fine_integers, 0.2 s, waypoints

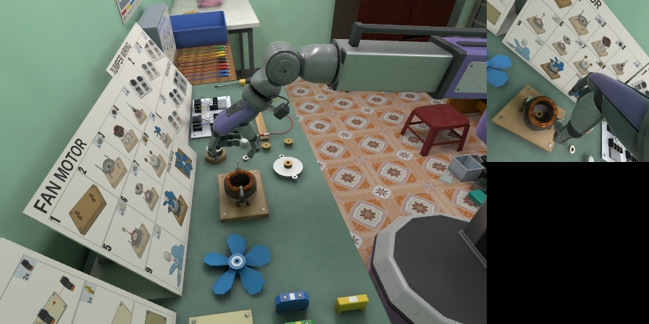R 823 8 113, 0 0 -100, 100 1 0, 39, tips 15 8 117, 15 88 119, 6 36 87, -9 31 79, -18 32 71. Base. Camera 816 528 538, -2 -76 -65, -99 9 -7
82300,752,11309,-22068,-22359,2,3866,1533,843,11745,1508,8802,11928,645,3616,8708,-872,3149,7859,-1840,3205,7072,0,0,0

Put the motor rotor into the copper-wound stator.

83068,-1319,11597,-22081,-22368,8,2757,1633,1723,10629,1607,7854,10602,663,3669,8667,-870,3136,7762,-1787,3253,7126,0,1,0
